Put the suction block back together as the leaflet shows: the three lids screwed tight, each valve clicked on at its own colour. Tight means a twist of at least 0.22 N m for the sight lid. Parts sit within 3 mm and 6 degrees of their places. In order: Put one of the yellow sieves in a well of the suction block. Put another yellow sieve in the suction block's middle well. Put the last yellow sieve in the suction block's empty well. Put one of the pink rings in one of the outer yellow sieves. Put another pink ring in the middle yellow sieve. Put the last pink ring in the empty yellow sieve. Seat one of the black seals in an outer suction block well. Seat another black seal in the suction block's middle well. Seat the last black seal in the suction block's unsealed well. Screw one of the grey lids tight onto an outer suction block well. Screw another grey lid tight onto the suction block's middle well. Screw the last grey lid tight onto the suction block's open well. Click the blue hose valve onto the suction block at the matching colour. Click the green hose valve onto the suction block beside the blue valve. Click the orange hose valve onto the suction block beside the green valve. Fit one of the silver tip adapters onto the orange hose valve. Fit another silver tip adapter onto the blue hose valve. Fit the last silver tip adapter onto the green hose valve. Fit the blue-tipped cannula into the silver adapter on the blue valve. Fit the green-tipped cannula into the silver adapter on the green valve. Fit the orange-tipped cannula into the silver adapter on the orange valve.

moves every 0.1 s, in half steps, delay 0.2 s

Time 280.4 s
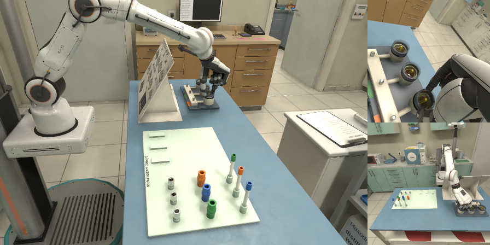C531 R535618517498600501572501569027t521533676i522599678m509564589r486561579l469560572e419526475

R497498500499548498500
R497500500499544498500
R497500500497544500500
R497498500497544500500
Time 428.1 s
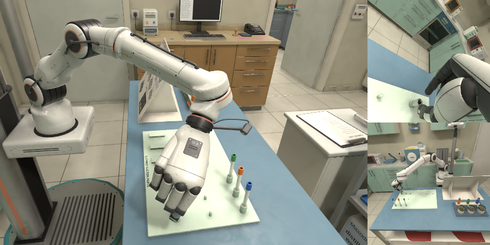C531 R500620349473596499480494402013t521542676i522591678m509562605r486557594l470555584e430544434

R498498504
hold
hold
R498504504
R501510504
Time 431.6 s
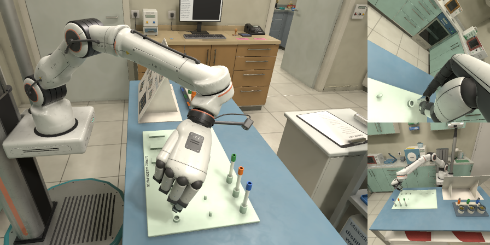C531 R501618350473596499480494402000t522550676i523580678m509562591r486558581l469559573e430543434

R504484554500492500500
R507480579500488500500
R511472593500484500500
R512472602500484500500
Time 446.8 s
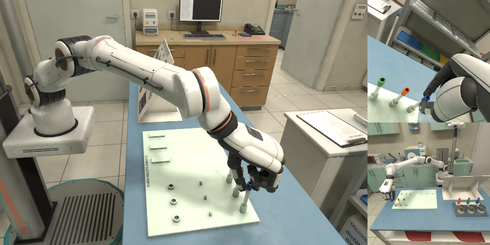C531 R545609358507600500600493498000t521550677i523582679m509562605r486557594l469556585e427552420

Rt501514495i502487495m500499495
Rt502513496i502488496m500500495r500500496l501501496
Ri502488496m500500495r500500496l501501496
R497488502m500500496r500500496
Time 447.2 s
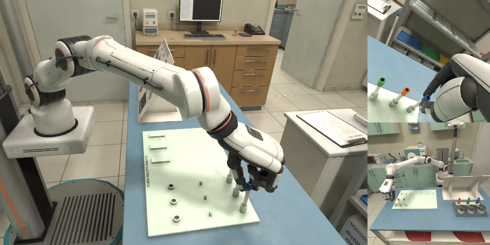C531 R545609358507600500600493498000t521552676i523580678m509562602r486557591l470556582e427552420

R497478502m500500496r500501496l500501497
R498464501m500500496r500501496l500501497
R498456501
R497460502m500500496r500501496l500501497
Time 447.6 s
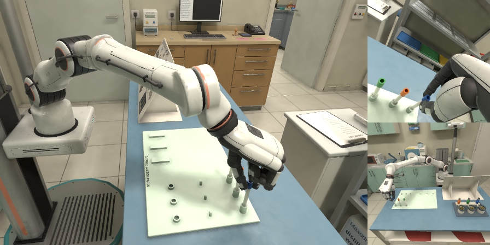C531 R545607358507600500600493498000t521552676i523580678m509562597r486557586l470557578e427552420

R497472502m500500496l500501497
R498486501
R498494501m500501497r499502498
hold
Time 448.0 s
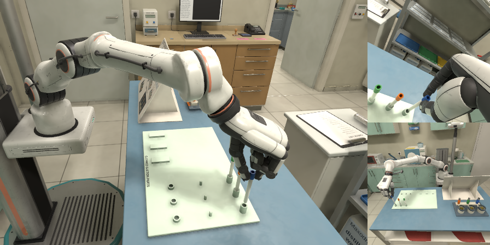C531 R545600358508600500600492498000t521552676i523580678m509562592r486558581l469559574e428554419

hold
R501496514t503513496m500501499r500502499
R505494531
R514492557499498498500
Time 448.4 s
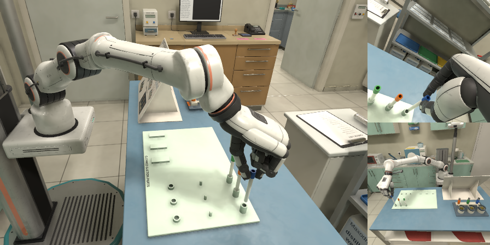C531 R545599358507600500600493498000t521552676i523580678m509563589r486560580l469559573e428555419

R519490578
R522488595500498500500
R524488606500496500500
R520488606
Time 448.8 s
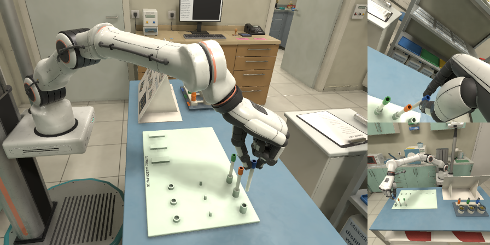C531 R548598369508600500600492499000t521552676i523580678m509564589r486561579l469559573e427547425

R515488610500496500500
R510486609
R505488610500498500500
R498488610500496500500
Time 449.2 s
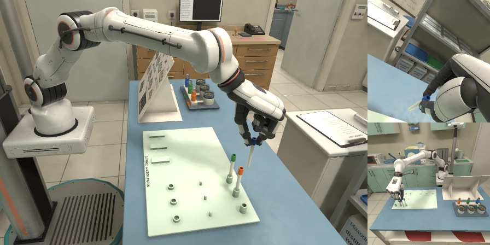C531 R553597391508600500600492501000t521552676i523580678m509564589r486561579l469559573e425537436

R493488611
R487488608500496500500
R482488609
R480488608500496500500
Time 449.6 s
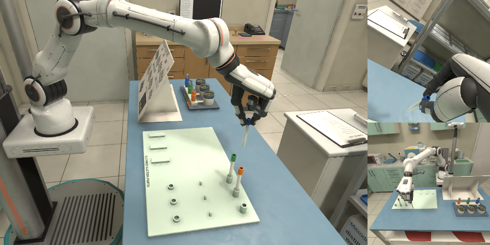C531 R554595415508600500600492503000t521552676i523580678m509564589r486561579l469559573e420529447

R480488608
R477488608
R477488605501496502500
R477488608
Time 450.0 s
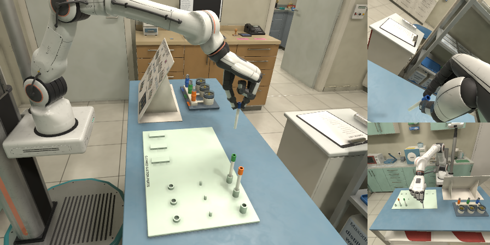C531 R550593439508600500600492505000t521552676i523580678m509564589r486561579l469559573e413522457

R478490607501496502500
R477490605500496500500
R477488605500496500500
R473488606501496502500
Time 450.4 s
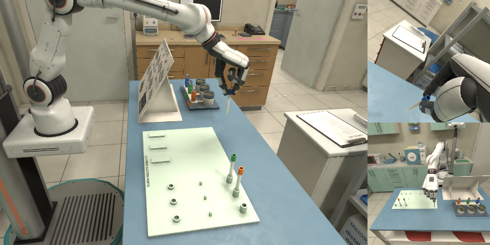C531 R546591462508600500599492507000t521552676i523580678m509564589r486561579l469559573e407518464

R470490605
R468488602500496500500
R464488600
R461490600501496502500
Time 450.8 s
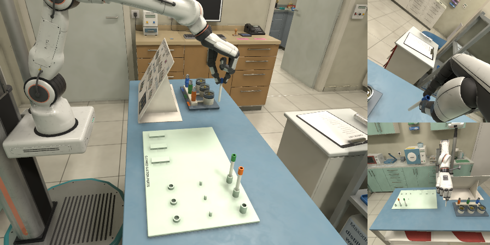C531 R541589485507600500599493510000t521552676i523580678m509564589r486561579l469559573e402516470

R457490598
R453490598501496502500
R449488596
R446490593500496500500
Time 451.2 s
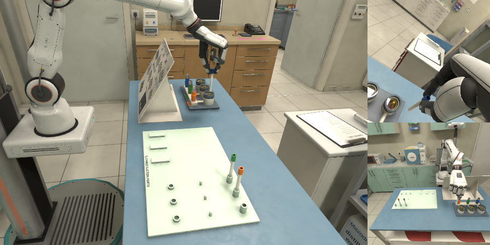C531 R533587507507600500599493512000t521552676i523580678m509564589r486561579l469559573e397515475

R446490593
R445488594501496502500
R445490591
R450490585501496502500
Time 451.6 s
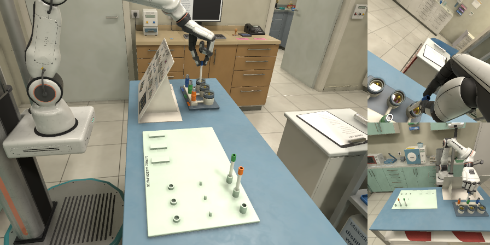C531 R522585529508600499599492514000t521552676i523580678m509564589r486561579l469559573e391513478

R453492576
R466494552
R479494532
R491496514
